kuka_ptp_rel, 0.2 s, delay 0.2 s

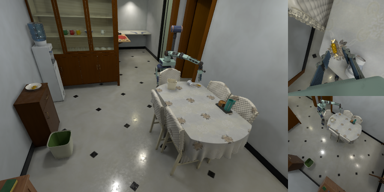R joints -15 76 49 36 -49 67 6, 686 369 885, 16 13 -98, 60 -80 -1, 49. Torso joints 365. Base. Camera 2699 -1174 2031, -80 23 -55, 24 97 6

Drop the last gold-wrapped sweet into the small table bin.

PTP_REL {A1 -0.03, A2 1.05, A3 -0.42, A4 0.14, A5 0.03, A6 -1.43, A7 0.17}
